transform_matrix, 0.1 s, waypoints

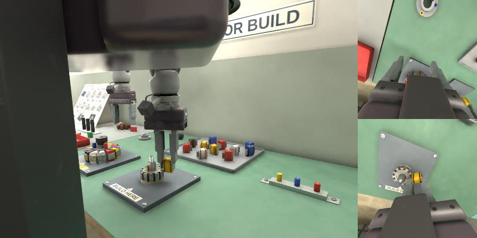R 235 -118 80, 0 0 -100, -12 -99 0, 23. L 562 106 110, 0 0 -100, -32 -95 0, 71. Base. Camera -258 -197 259, 98 10 -17, 9 -100 -2
right matrix: 0.992 -0.124 0.000 0.235 -0.124 -0.992 0.000 -0.118 0.000 0.000 -1.000 0.080; gripper: 0.023
left matrix: 0.948 -0.320 -0.005 0.562 -0.320 -0.948 0.004 0.106 -0.006 -0.002 -1.000 0.110; gripper: 0.071
base: 0.000 0.000 0.000

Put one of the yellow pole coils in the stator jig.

right matrix: 0.992 -0.125 0.001 0.235 -0.125 -0.992 0.003 -0.119 0.000 -0.003 -1.000 0.070; gripper: 0.014
left matrix: 0.946 -0.325 -0.006 0.562 -0.325 -0.946 0.005 0.105 -0.007 -0.003 -1.000 0.110
base: 0.000 0.000 0.001
